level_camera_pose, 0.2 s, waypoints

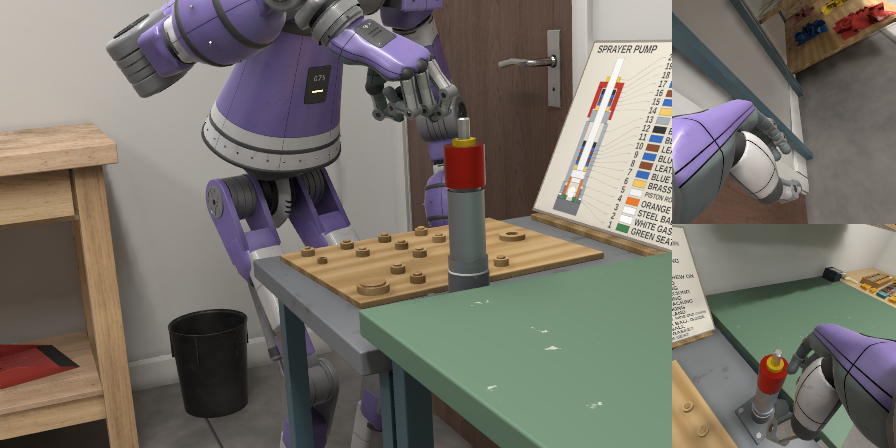R 88 122 1037, 22 94 25, 76 -1 -65, 22, tips 16 21 106, 17 72 108, 6 43 73, -10 40 65. L 271 687 1701, 0 100 0, -61 0 79, 34, tips 15 -22 124, 21 -72 125, 4 -71 126, -12 -72 122. Base. Camera 1121, -2 22 97, 100 7 0
R522531509522594525576499435022t500500500i500500500m500500500r500500500 L568672675500600500439500579034t500500500i500500500m500500500r500500500 B500500500

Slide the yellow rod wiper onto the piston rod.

R514527518522594526576500435022i500499501m500500501r500500501 Li500501500
